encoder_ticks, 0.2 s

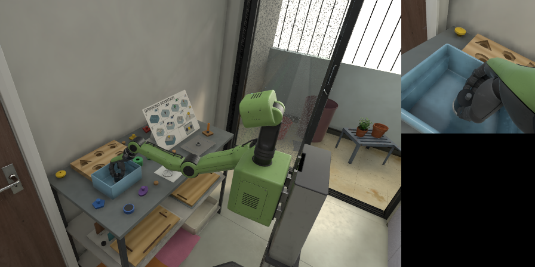R joints 57 -13 47 -70 14, 734 14 898, -7 25 -97, 100 0 -7, 30, tips 16 25 124, 23 70 125, 6 70 125, -10 44 56. Torso joints 655. Base. Camera -29 709 1791, 35 -77 -53, -89 -45 7
2702,1906,2586,1247,2207,30,16,25,124,23,70,125,6,70,125,-10,44,56,655,0,0,2048

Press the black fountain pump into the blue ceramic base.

2699,1906,2581,1255,2206,15,19,52,115,21,55,120,6,58,121,-10,44,56,655,0,0,2048
